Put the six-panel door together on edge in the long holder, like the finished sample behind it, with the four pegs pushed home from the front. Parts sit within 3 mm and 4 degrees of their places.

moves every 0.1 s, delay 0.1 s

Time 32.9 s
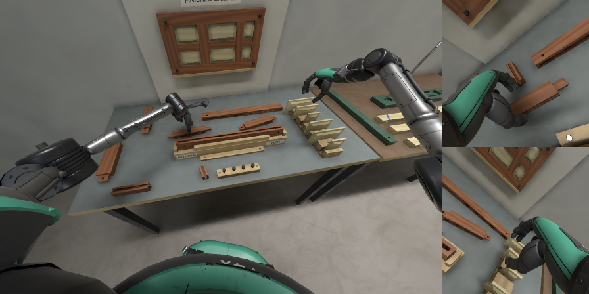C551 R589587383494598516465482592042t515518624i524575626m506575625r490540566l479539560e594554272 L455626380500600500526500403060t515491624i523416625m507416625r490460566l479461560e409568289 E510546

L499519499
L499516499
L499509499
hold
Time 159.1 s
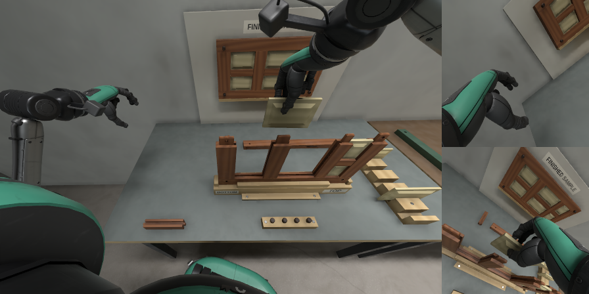C546 R531548324501600500497500600012t517536624i522563625m504562623r490540566l478539560e600537261 L419567350507591542485542411069t515495624i524411625m506411625r490460566l478461560e399590248 E518541

R457498491
R471504494500499501500
R486509497
hold
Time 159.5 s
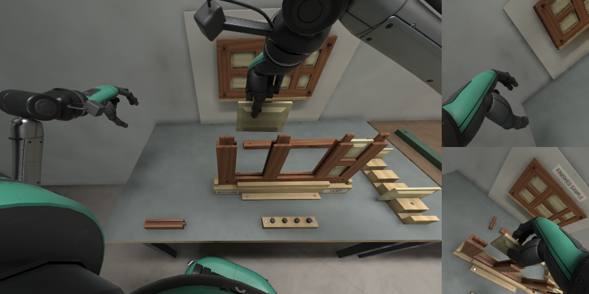C546 R515548320501600500496500600012t517536624i522563625m504562623r490540566l478539560e590533269 L419567350507591542485542411069t515495624i524411625m506411625r490460566l478461560e399590248 E518541

R500502499
hold
hold
R500500501499499499500
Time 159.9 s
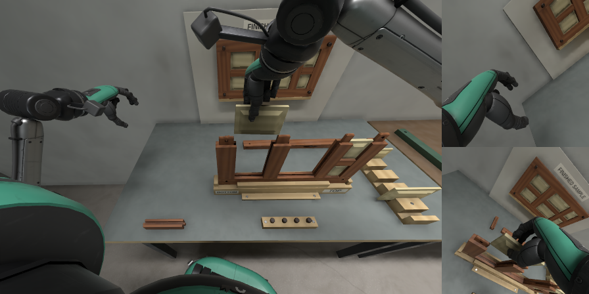C546 R514550320500600500496500600012t517536624i522563625m504562623r490540566l478539560e589534269 L419567350507591542485542411069t515495624i524411625m506411625r490460566l478461560e399590248 E518541

R501501503499498499500
R501501504499497499500
R501501503499497499500
R500501501
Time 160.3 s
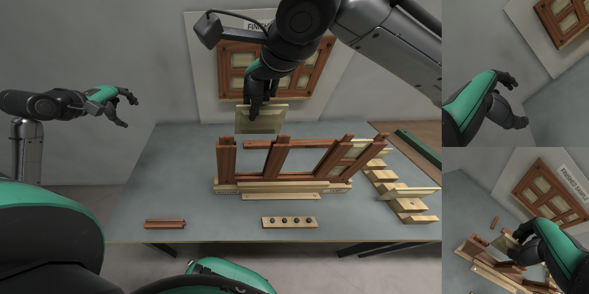C546 R515550321502600498493502600012t517536624i522563625m504562623r490540566l478539560e589535269 L419567350507591542485542411069t515495624i524411625m506411625r490460566l478461560e399590248 E518541

R499501500500499500500
hold
R500501500
R500504500
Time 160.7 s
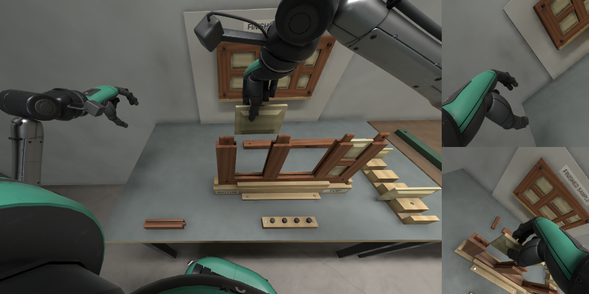C546 R515551321502600498492502600012t517536624i522563625m504562623r490540566l478539560e589535270 L419567350507591542485542411069t515495624i524411625m506411625r490460566l478461560e399590248 E518541

R500508500
R500512500
R501515499
R501517500
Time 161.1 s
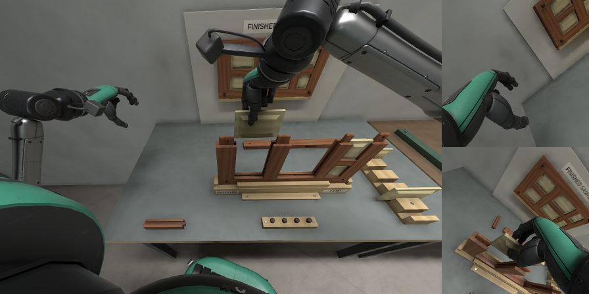C546 R515555321502600498492502600012t517536624i522563625m504562623r490540566l478539560e590537269 L419567350507591542485542411069t515495624i524411625m506411625r490460566l478461560e399590248 E518541

R500516500
R500513500
R500510500
R500505500
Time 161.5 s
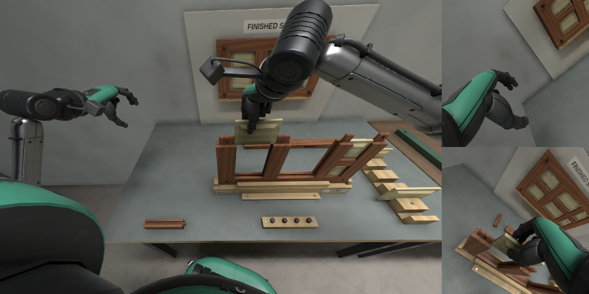C546 R515562321502600498492502600012t517536624i522563625m504562623r490540566l478539560e591540268 L419567350507591542485542411069t515495624i524411625m506411625r490460566l478461560e399590248 E518541

hold
hold
R500506500
R500514500
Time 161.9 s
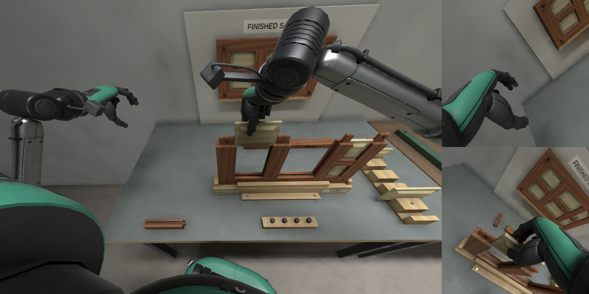C546 R515563322502600498492502600012t517536624i522563625m504562623r490540566l478539560e591541268 L419567350507591542485542411069t515495624i524411625m506411625r490460566l478461560e399590248 E518541

R500525500e504509496
R500534500
R500537500
R500538500
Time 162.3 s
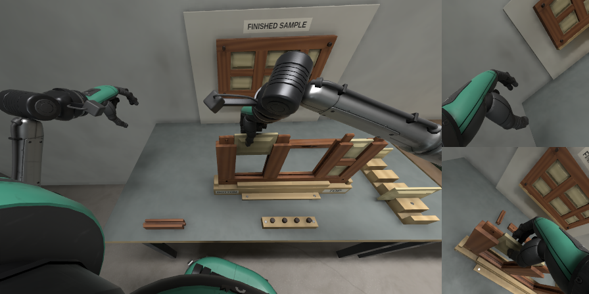C546 R515575322502600498492502600012t517536624i522563625m504562623r490540566l478539560e592545266 L419567350507591542485542411069t515495624i524411625m506411625r490460566l478461560e399590248 E518541

R500538500501501500500
R500538500
R500537500e502514494
R500535501e501512494
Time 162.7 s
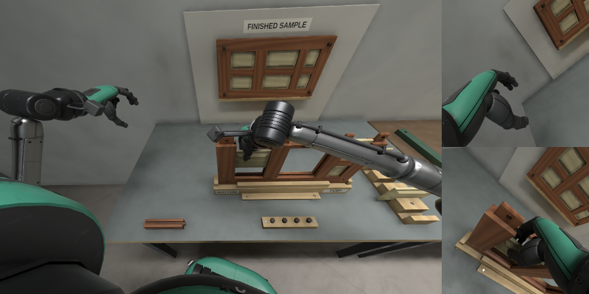C546 R514592321502600499492502600012t517536624i522563625m504562623r490540566l478539560e593553264 L419567350507591542485542411069t515495624i524411625m506411625r490460566l478461560e399590248 E518541

R500528501e500511495
R500520500e500508496
R501514500
R500510500
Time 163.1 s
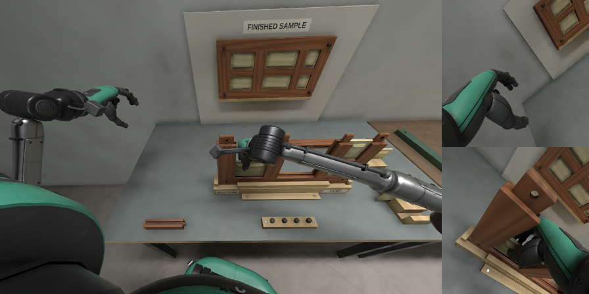C546 R515603322502600499492502600012t517536624i522563625m504562623r490540566l478539560e593558262 L419567350507591542485542411069t515495624i524411625m506411625r490460566l478461560e399591248 E518541

R500506500
hold
hold
R500503501
R500505501
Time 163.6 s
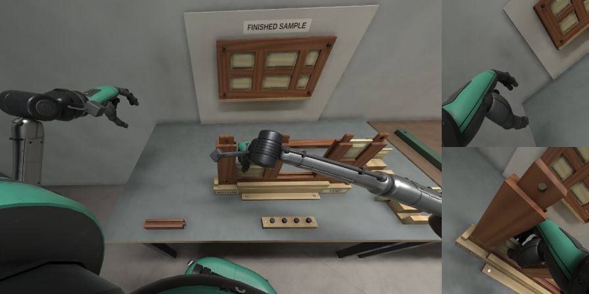C546 R515605322502600499492501600012t517536624i522563625m504562623r490540566l478539560e593559261 L419567350507591542485542411069t515495624i524411625m506411625r490460566l478461560e399591248 E518541

hold
hold
hold
R500507500
R500508500
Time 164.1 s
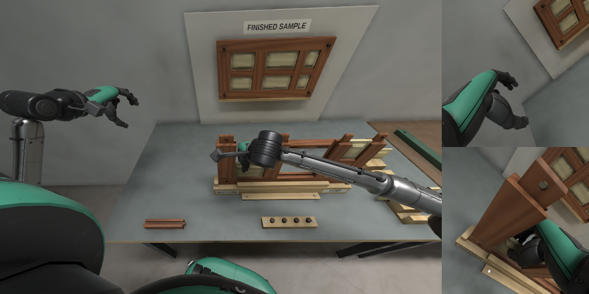C546 R515605322502600499492501600012t517536624i522563624m504562623r490540566l478539560e593560261 L419567350507591542485542411069t515495624i524411625m506411625r490460566l478461560e399591248 E518541

R501510500
R501511500
R500511500
hold
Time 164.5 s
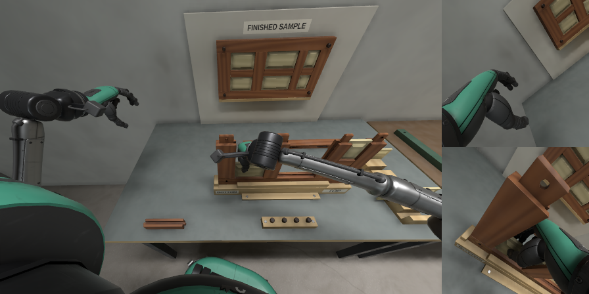C546 R515606322502600500492500600012t517535624i522563624m504561622r490540566l478539560e593560261 L419567350507591542485542411069t515495624i524411625m506411625r490460566l478461560e399591248 E518541

hold
hold
Rt501513496i500495498m500495498
Rt500499500i500499500m500499500
Ri500501500m500501500
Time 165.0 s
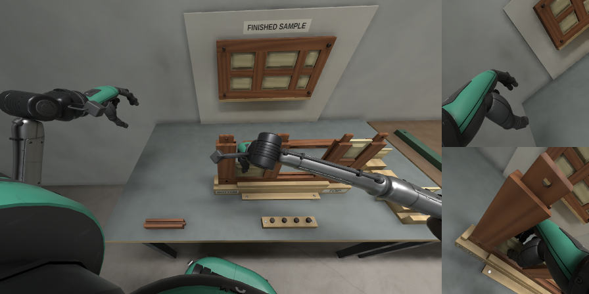C546 R515607322502600499492501600013t517534624i522563624m503562622r490540566l478539560e593560261 L419567350507591542485542411069t515495624i524411625m506411625r490460566l478461560e399591248 E518541

Rt500499500i500502500m500502500
Rt500500499i500503500m500503500
Rt500499499i500503500m500503500
Rt499488500i500509501m501510502
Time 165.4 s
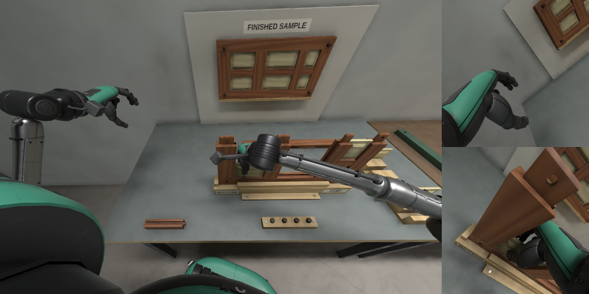C546 R515608322503600499492501600019t517531624i522565624m503564622r490540565l478539560e593561261 L419567350507591542485542411069t515495624i524411625m506411625r490460566l478461560e399591248 E518541

R500503500499500501500t498486500i501508501m502510502r500500502
Rt499491500i501505501m502507502
Rm502501501
Rt500501500m501500501r500500503
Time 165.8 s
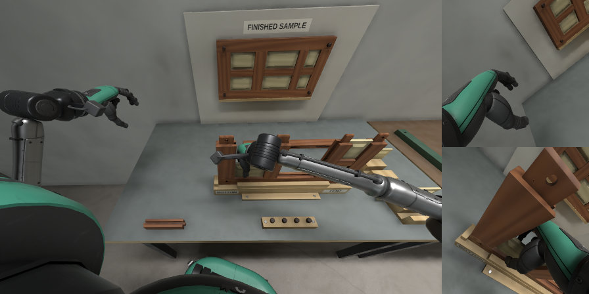C546 R515608322502600499492501600040t515519624i523573625m506574624r490540564l478539560e593561261 L419567350507591542485542411069t515495624i524411625m506411625r490460566l478461560e399591248 E518541

hold
hold
R500503500r499500504
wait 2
R501500500r500501503
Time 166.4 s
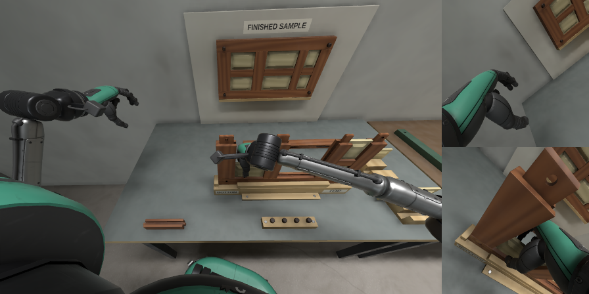C546 R515608322502600499492501600039t515520624i523573625m506574625r490540565l478539560e593561261 L419567350507591542485542411069t515495624i524411625m506411625r490460566l478461560e399591248 E518541

R501493500
R500481500
R499467499r500500499
R500458498e501481508
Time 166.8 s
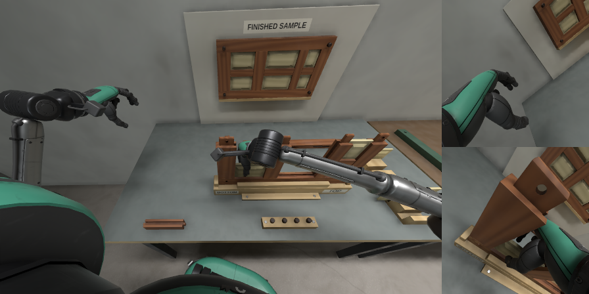C546 R515604322502600498492502600039t515520624i523573625m506574625r490540568l478539560e593559261 L419567350507591542485542411069t515495624i524411625m506411625r490460566l478461560e399591248 E518541

R500455498r500500498e501478508
R500454499
R500454499
R500454501
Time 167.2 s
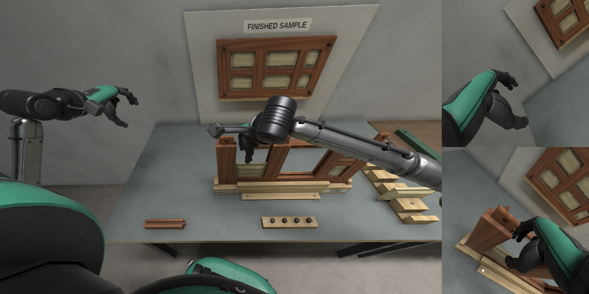C546 R515585322502600499492501600039t515520624i523573625m506574625r490540566l478539560e593551264 L419567350507591542485542411069t515495624i524411625m506411625r490460566l478461560e399590248 E518541

R500452504499499503500
R512459504499498505500
R533473501499498505500e524491482
R549486497
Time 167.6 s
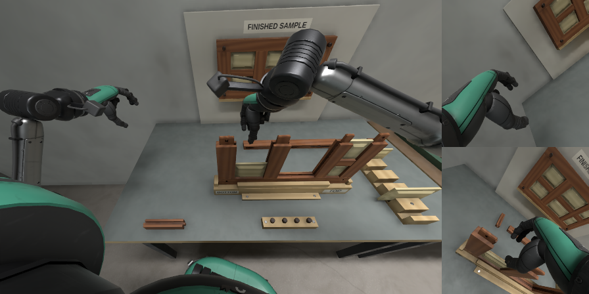C546 R515567323499600498491502600039t515520624i523573625m506574625r490540566l478539560e594544266 L419567350507591542485542411069t515495624i524411625m506411625r490460566l478461560e399590248 E518541

R556493493
R556498490
R555499490500501500500
R554500490
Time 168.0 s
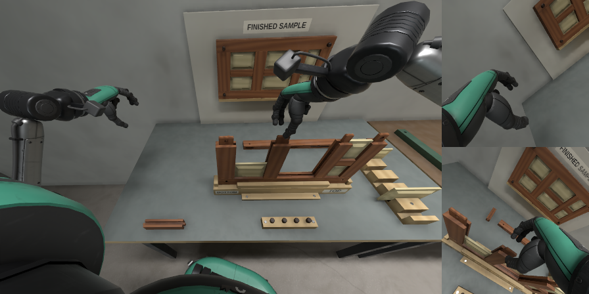C546 R536562321495600497490502599039t515520624i523573625m506574625r490540566l478539560e608544251 L419567350507591542485542411069t515495624i524411625m506411625r490460566l478461560e398591248 E518541

R554501489500501499500
R555502489500501499500e520494456
R555502489500501500500
R555503490500501500500
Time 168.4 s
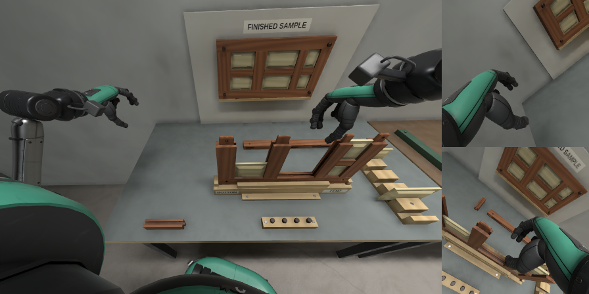C546 R563562316496600498492502600039t515520624i523573625m506574625r490540566l478539560e619543232 L419567350507591542485542411069t515495624i524411625m506411625r490460566l478461560e399590248 E518541

R554504490500501500500
R554505489
R555506489
R555508490
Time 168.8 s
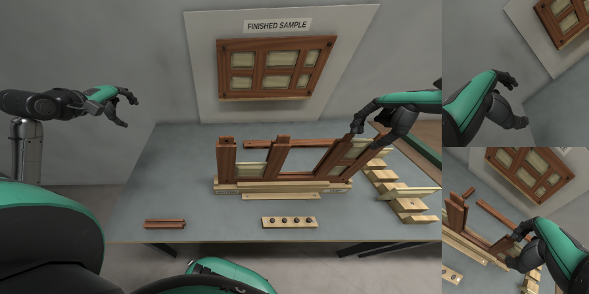C546 R586563311496600498493501600039t515520624i523573625m506574625r490540566l478539560e623541214 L419567350507591542485542411069t515495624i524411625m506411625r490460566l478461560e399590248 E518541

R554509490501501500500
R554509490
R554510490501500500500
R553513491
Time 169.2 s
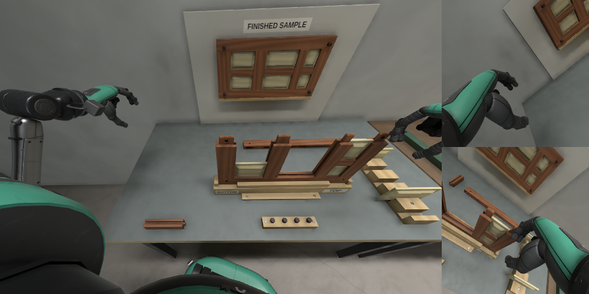C546 R610567307495600499494501600039t515520624i523573625m506574625r490540566l478539560e623537202 L419567350507591542485542411069t515495624i524411625m506411625r490460566l478461560e399590248 E518541

R552517492
R550522493
R548527496500501500500
R543533498500502499500
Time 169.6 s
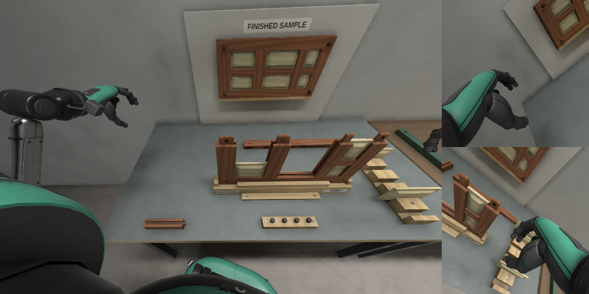C546 R633574303495600500493500600039t515520624i523573625m506574625r490540566l478539560e623537198 L419567350507591542485542411069t515495624i524411625m506411625r490460566l478461560e399590248 E518541

R539539500
R534543503501502498500e500509511
R528546505501503498500
R522546507500503498500
